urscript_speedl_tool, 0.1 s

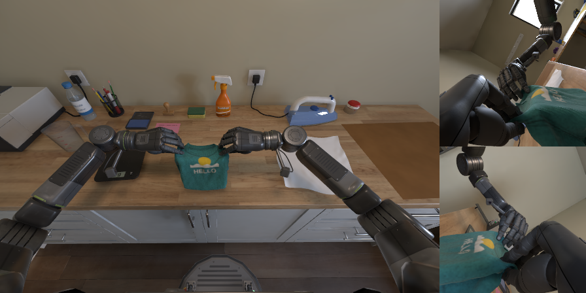R 14 429 370, -70 65 29, -71 -64 -29, 0, tips 17 39 125, 27 52 126, 5 51 127, -13 47 122, -28 49 109. L -140 430 369, 70 65 29, -71 64 29, 0, tips 16 -38 126, 23 -53 126, 4 -53 126, -12 -47 121, -28 -49 110. Base. Head 0 48. Camera 1481, 0 74 67, 100 0 0

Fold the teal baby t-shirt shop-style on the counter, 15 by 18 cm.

speedl(in_tool([-0.020, 0.032, -0.029, -0.02, -0.01, -0.06]), a=5) # right
rq_move(255) # right
set_thumb([0.000, 0.000, 0.000]) # right
set_index([0.000, 0.000, 0.000]) # right
set_middle([0.000, 0.000, 0.000]) # right
set_ring([0.000, 0.000, 0.000]) # right
set_little([0.000, 0.000, 0.000]) # right
speedl(in_tool([-0.019, -0.031, -0.028, 0.01, -0.03, 0.03]), a=5) # left
rq_move(255) # left
set_thumb([0.000, 0.000, 0.000]) # left
set_index([0.000, 0.000, 0.000]) # left
set_middle([0.000, 0.000, 0.000]) # left
set_ring([0.000, 0.000, 0.000]) # left
set_little([0.000, 0.000, 0.000]) # left
set_base([0.000, 0.000, 0.00])
set_head([0.00, 0.00])
